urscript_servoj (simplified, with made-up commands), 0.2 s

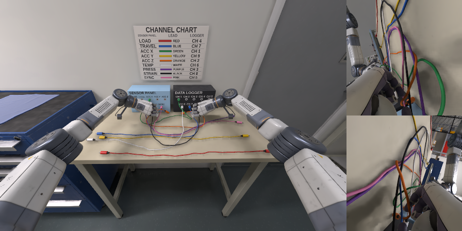R joints 81 27 -71 44 129 -69 -148, 758 -134 45, 70 47 -53, -62 77 -14, 11, tips 17 29 106, 18 65 108, 6 43 74, -10 40 66, -21 39 59. L joints 79 26 -66 46 123 -66 -144, 762 117 45, 72 -45 -52, 60 79 14, 10, tips 17 -29 106, 18 -65 107, 7 -43 74, -10 -40 66, -22 -39 60. Torso joints 551. Base. Head 0 34. Camera 139 0 432, 83 0 -55, 0 -100 0
right: servoj([1.4083, 0.4770, -1.2358, 0.7729, 2.2438, -1.2030, -2.5761])
right: rq_move(226)
right: set_thumb([0.017, 0.029, 0.106])
right: set_index([0.018, 0.065, 0.108])
right: set_middle([0.006, 0.043, 0.074])
right: set_ring([-0.010, 0.040, 0.066])
right: set_little([-0.021, 0.039, 0.059])
left: servoj([1.3747, 0.4539, -1.1600, 0.8105, 2.1475, -1.1585, -2.5084])
left: rq_move(228)
left: set_thumb([0.017, -0.029, 0.106])
left: set_index([0.018, -0.065, 0.107])
left: set_middle([0.007, -0.043, 0.074])
left: set_ring([-0.010, -0.040, 0.066])
left: set_little([-0.022, -0.039, 0.060])
set_torso([0.551])
set_base([0.000, 0.000, 0.0000])
set_head([0.0003, 0.5881])

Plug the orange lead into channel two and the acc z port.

right: servoj([1.4126, 0.4765, -1.2349, 0.7756, 2.2416, -1.2038, -2.5693])
right: rq_move(244)
right: set_thumb([0.017, 0.033, 0.106])
right: set_index([0.018, 0.061, 0.108])
right: set_middle([0.006, 0.044, 0.074])
right: set_little([-0.022, 0.039, 0.060])
left: servoj([1.3715, 0.4532, -1.1589, 0.8087, 2.1473, -1.1585, -2.5121])
left: rq_move(246)
left: set_thumb([0.017, -0.033, 0.106])
left: set_index([0.018, -0.060, 0.107])
left: set_middle([0.007, -0.043, 0.075])
left: set_ring([-0.010, -0.041, 0.066])
left: set_little([-0.021, -0.039, 0.060])
set_base([0.000, 0.000, 0.0001])
set_head([0.0031, 0.5902])
